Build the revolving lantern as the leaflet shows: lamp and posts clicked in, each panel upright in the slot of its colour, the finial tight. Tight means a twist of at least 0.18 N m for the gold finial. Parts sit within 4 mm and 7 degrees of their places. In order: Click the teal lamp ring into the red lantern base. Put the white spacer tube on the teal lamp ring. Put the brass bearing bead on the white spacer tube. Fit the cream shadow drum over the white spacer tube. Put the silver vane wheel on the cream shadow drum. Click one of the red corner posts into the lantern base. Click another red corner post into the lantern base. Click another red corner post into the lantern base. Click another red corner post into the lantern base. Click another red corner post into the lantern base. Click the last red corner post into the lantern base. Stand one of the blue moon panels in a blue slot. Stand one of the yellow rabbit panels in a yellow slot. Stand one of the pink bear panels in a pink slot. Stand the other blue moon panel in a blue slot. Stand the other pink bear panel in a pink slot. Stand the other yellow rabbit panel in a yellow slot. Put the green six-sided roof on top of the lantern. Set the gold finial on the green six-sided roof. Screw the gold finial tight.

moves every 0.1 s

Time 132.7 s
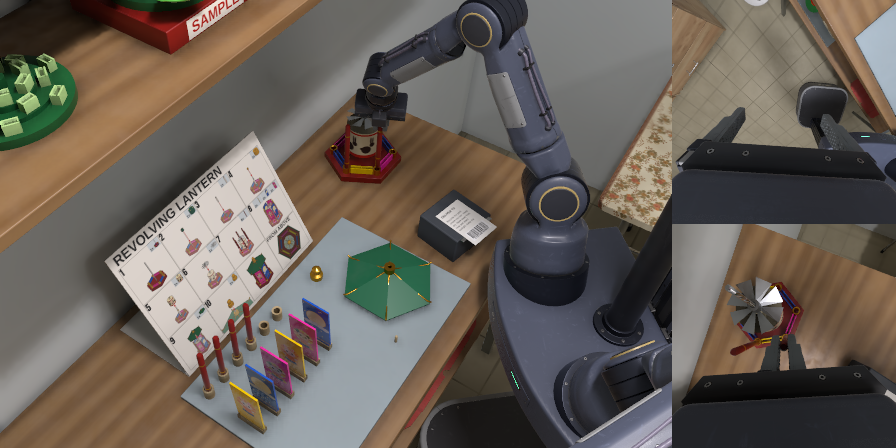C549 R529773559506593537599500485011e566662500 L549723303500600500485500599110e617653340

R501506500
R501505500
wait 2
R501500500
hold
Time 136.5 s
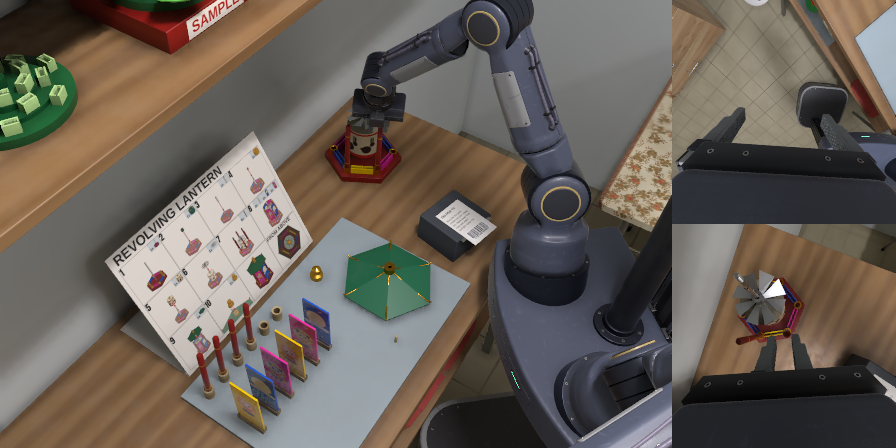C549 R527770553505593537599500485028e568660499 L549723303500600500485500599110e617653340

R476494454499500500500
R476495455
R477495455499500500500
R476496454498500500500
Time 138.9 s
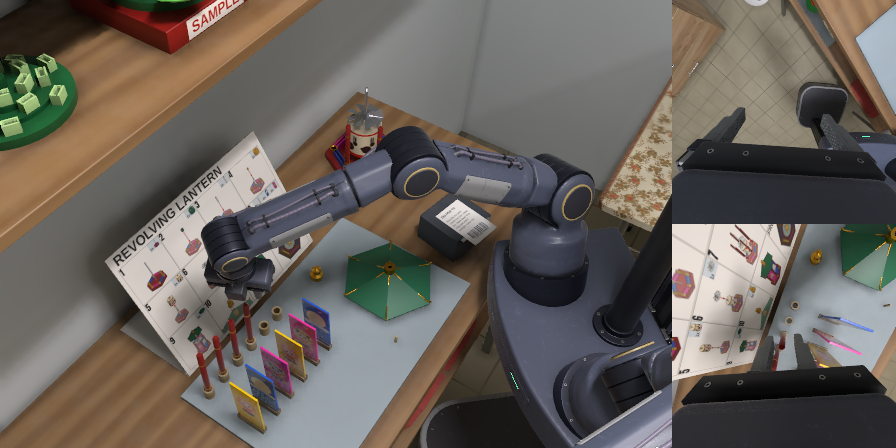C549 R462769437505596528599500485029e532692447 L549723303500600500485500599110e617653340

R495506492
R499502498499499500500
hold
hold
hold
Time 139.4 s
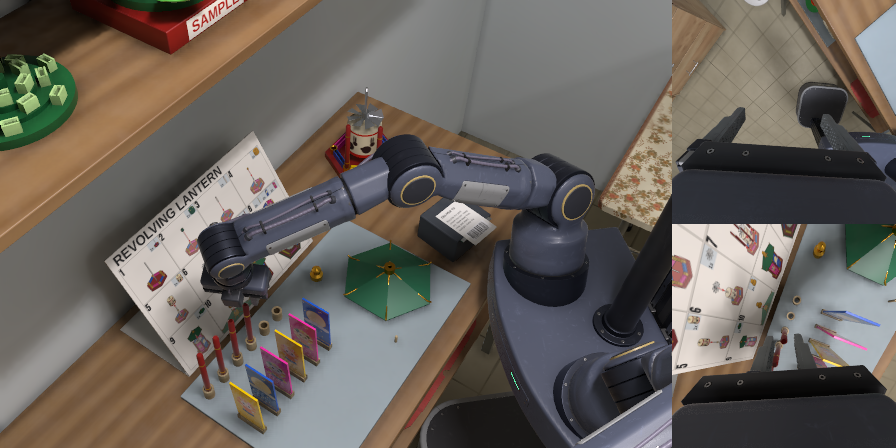C549 R461770436504596527599500485029e530695446 L549723303500600500485500599110e617653340

hold
R501499502
R501499503
hold
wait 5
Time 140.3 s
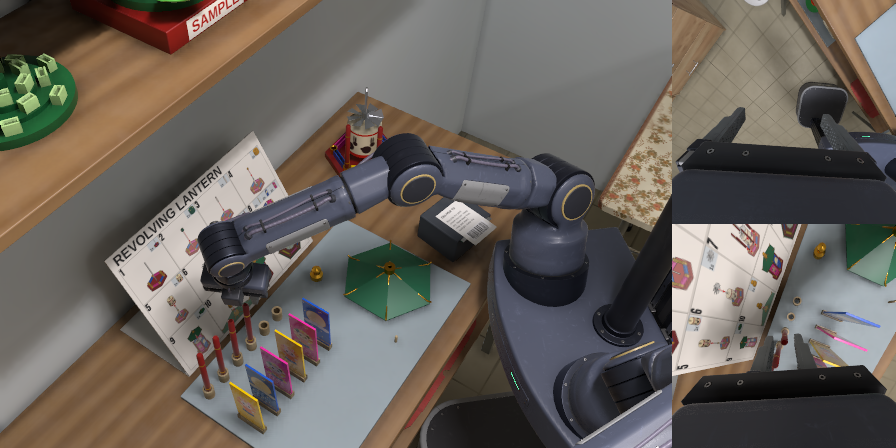C549 R461770436504596527599500485029e530695446 L549723303500600500485500599110e617653340

R501509501
R501518501
R501520501
R501516500
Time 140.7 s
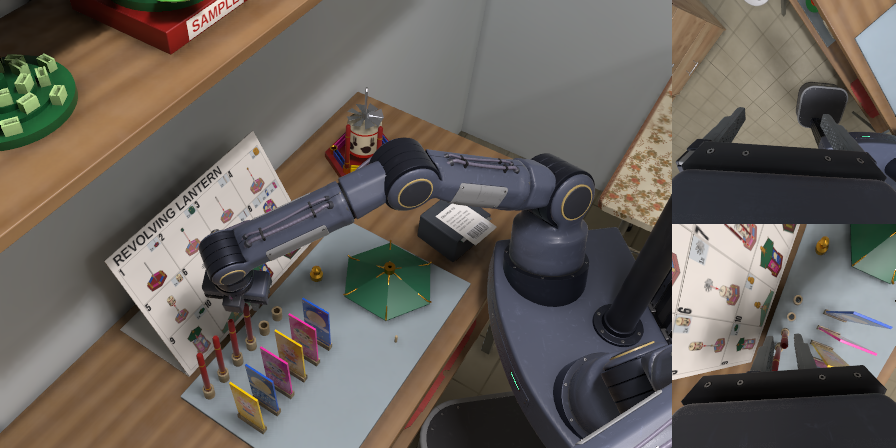C549 R461776436504596527599500485029e529698446 L549723303500600500485500599110e617653340

R501509500
R501503501
hold
R501499501500501500472
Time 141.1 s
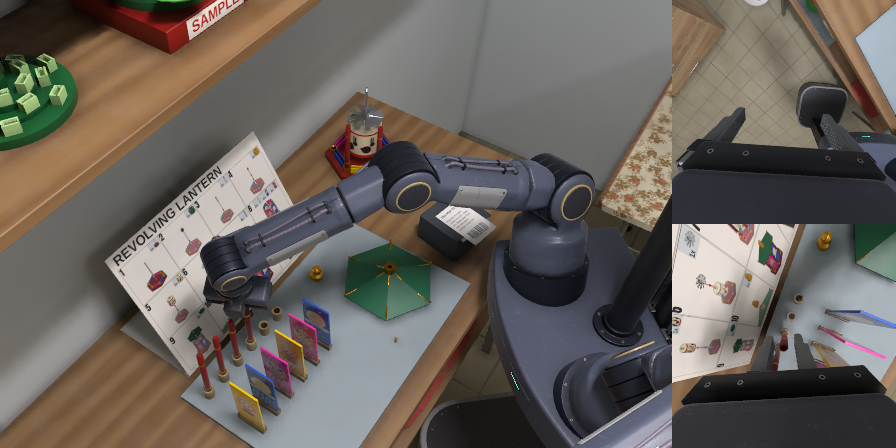C549 R461779436504596527599500485029e529699445 L549723303500600500485500599110e617653340

hold
hold
hold
hold
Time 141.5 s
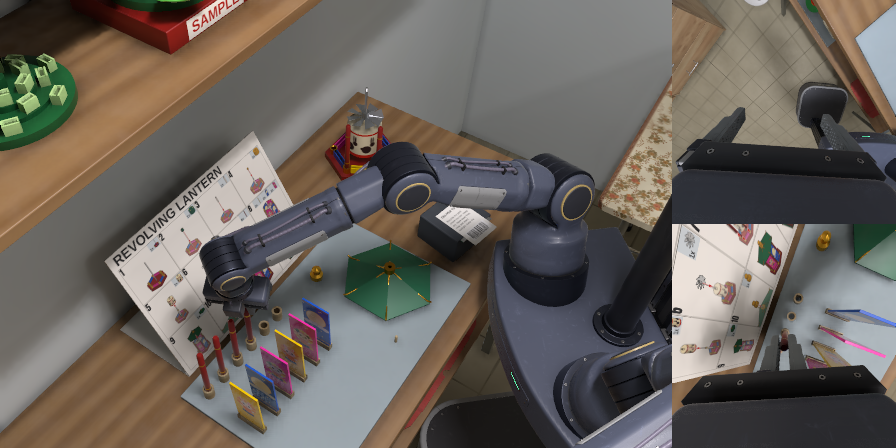C549 R461779436505596528599500485011e529699445 L549723303500600500485500599110e617653340

hold
hold
hold
R501491501
R501483501
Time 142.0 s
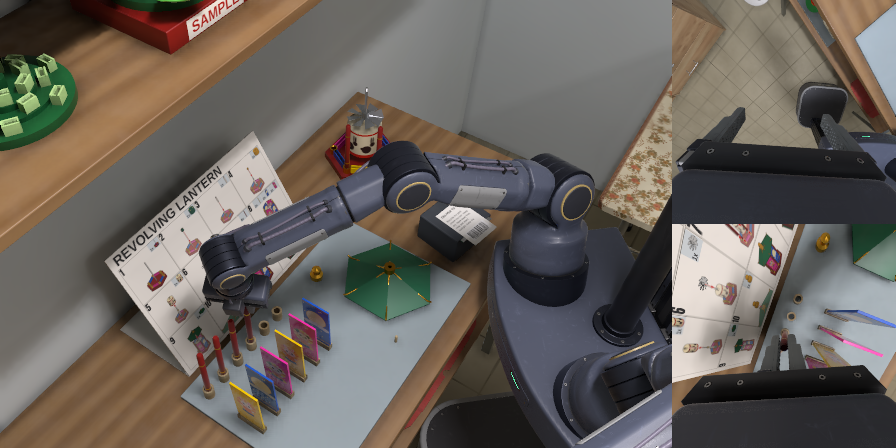C549 R461776436505596528599500485011e529698445 L549723303500600500485500599110e617653340

R501475501
R503475505
R509481522
R516490542e513467520
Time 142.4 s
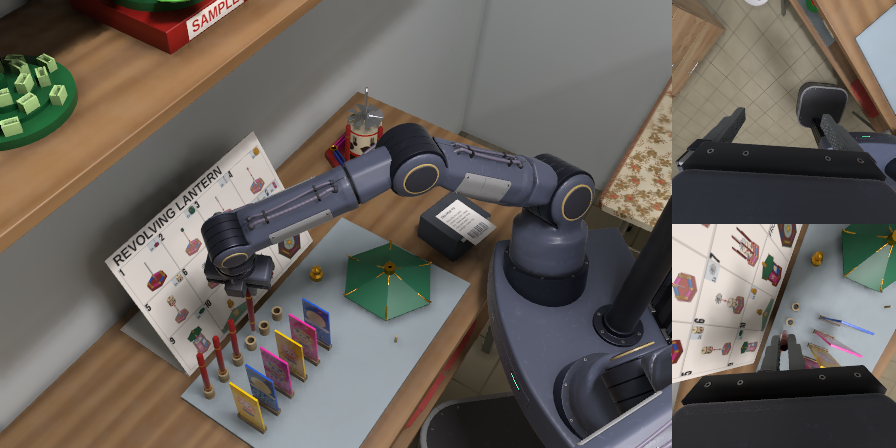C549 R463768442504596528599500485011e532692448 L549723303500600500485500599110e617653340

R520493552
R522494553
R521496551
R522497553
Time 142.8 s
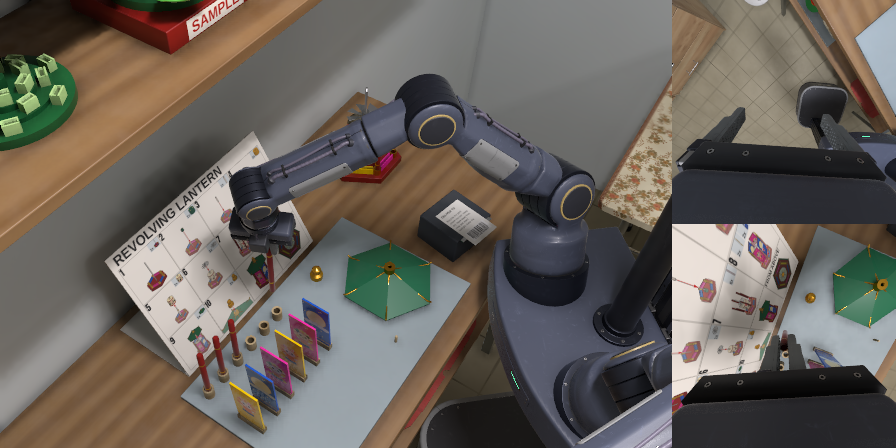C549 R472766465504596527599500485011e538677460 L549723303500600500485500599110e617652340

R522498550
R522497551
R523498551
R524499552
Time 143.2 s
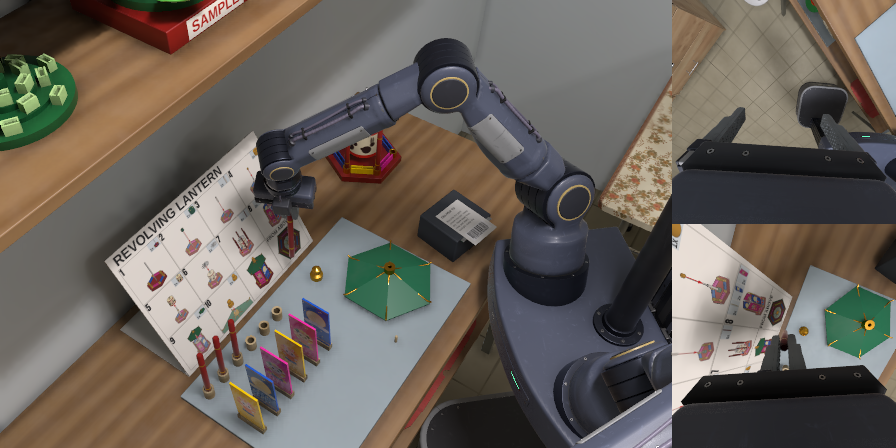C549 R481766487505596527599500485011e545669472 L549723303500600500485500599110e617652340

R523499550
R523498550
R523498552
R521499551
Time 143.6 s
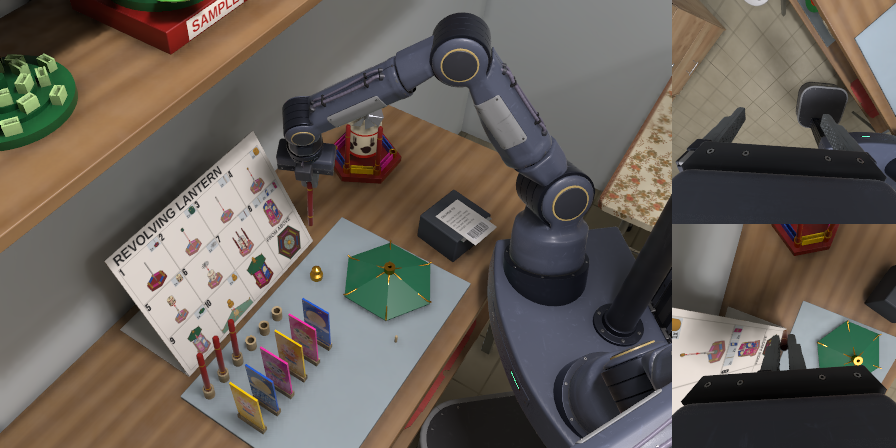C549 R491765509505596527599500485011e552665483 L549723303500600500485500599110e617652340

R519500551
R518500552
R515500552e505502517
R512500552e501505516
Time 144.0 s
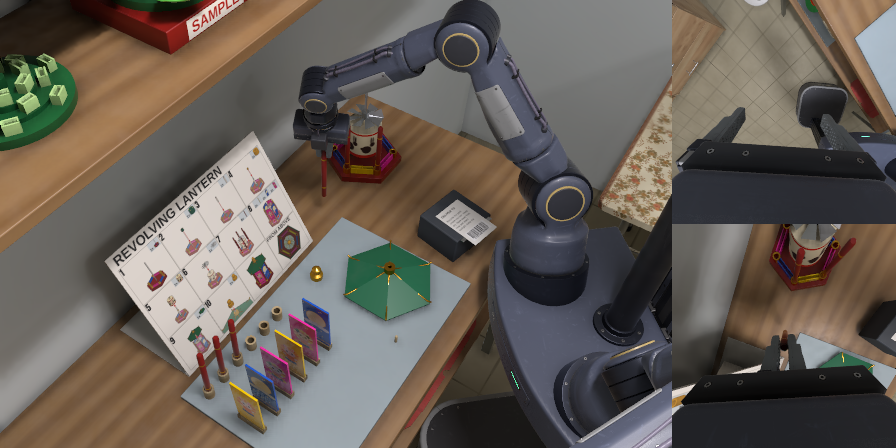C549 R498766532505596527599499485011e555665492 L549723303500600500485500599110e617652340

R508501548
R504501543
R502502540
R500503541
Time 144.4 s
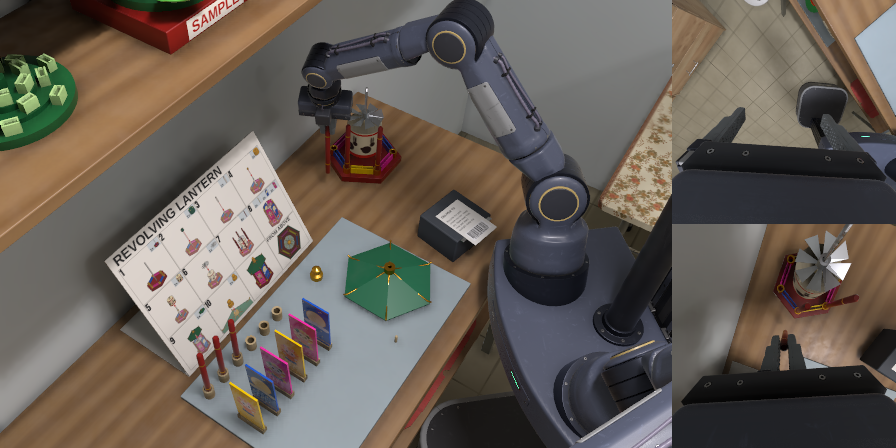C549 R499767551505596527599499485011e554669500 L549723303500600500485500599110e617652340

R499504544
R499505548
R499505540
R499504527
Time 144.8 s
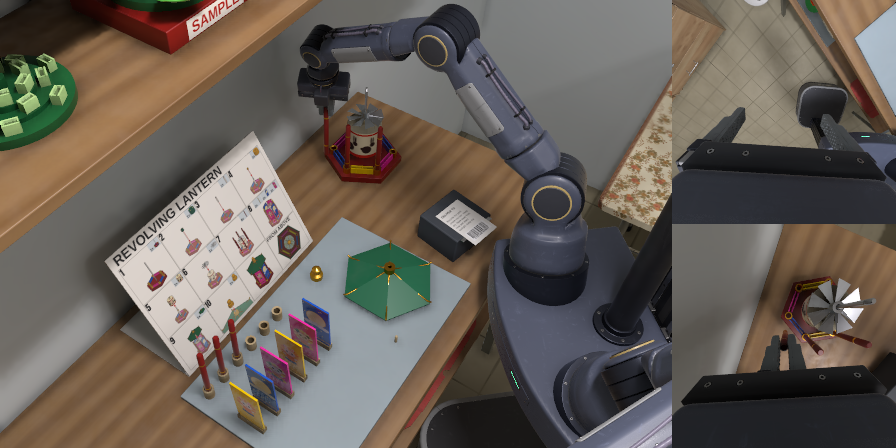C549 R498769569505596527599499484011e550677509 L549723303500600500485500599110e617652340

R500502513
hold
hold
hold
hold
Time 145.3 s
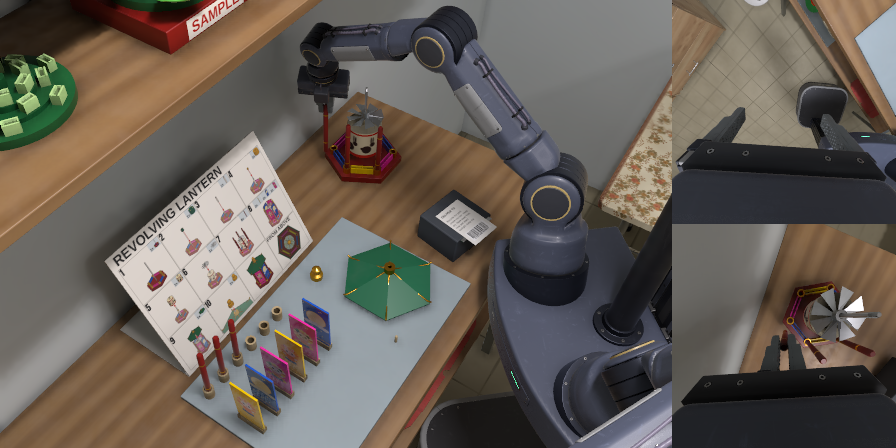C549 R498770571505596527599500485011e550679510 L549723303500600500485500599110e617652340

hold
R501499499
R501499498
hold
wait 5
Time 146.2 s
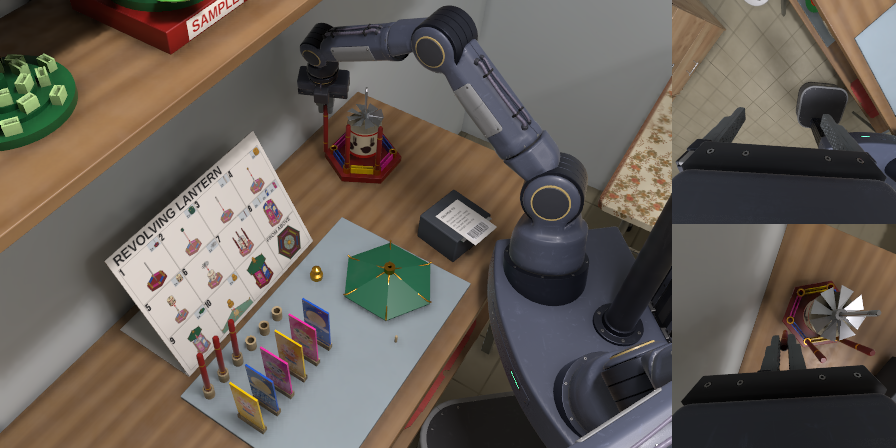C549 R498770570505596527599500485011e550679510 L549723303500600500485500599110e617652340

R506499507
R511500513
R513501515
R511501512
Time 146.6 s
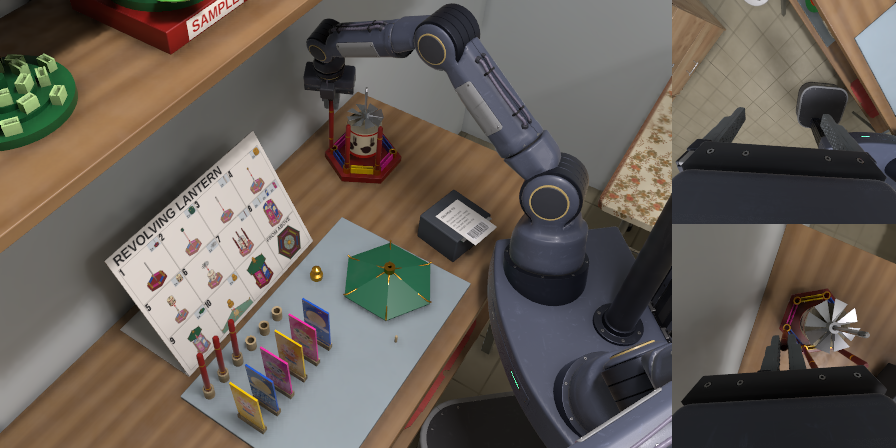C549 R502770576505596527599499484011e551679512 L549723303500600500485500599110e617652340

R507502508
R503504503
R502508501501500500500
R502510500
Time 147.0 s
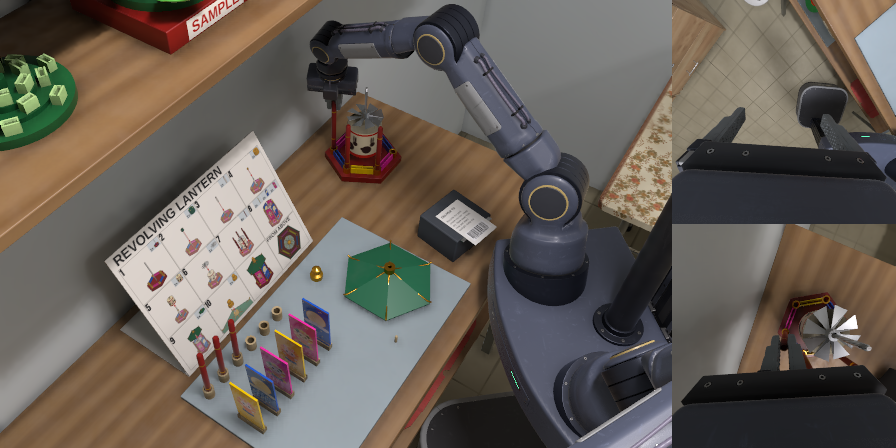C549 R503773577505596528599500485011e551680513 L549723303500600500485500599110e617652340

R501507499
hold
hold
hold
R501502500
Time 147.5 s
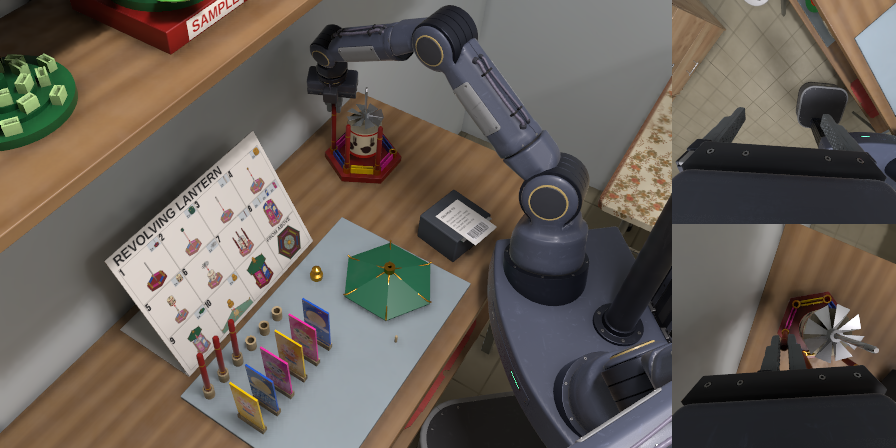C549 R503775577505596528599500485011e551681514 L549723303500600500485500599110e617652340

R501505500
R501507500
R501507500
R501507499
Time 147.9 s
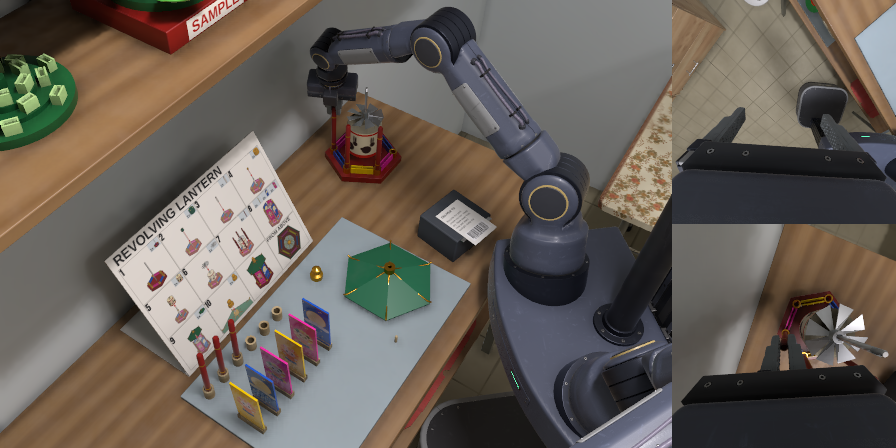C549 R503777577505596528599500485011e550682514 L549723303500600500485500599110e617652340

R501510499
hold
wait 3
R501506500
R501502500
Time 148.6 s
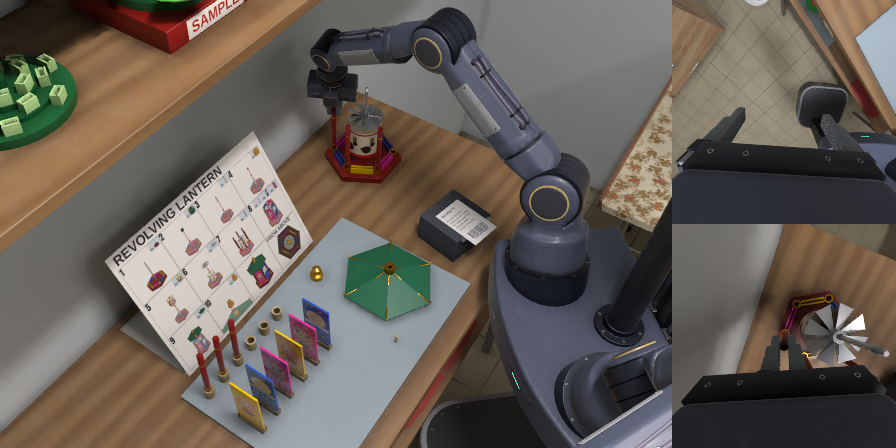C549 R503777577504596528599500485011e550682514 L549723303500600500485500599110e617653340

R501499500
R501497500
R501496500
hold
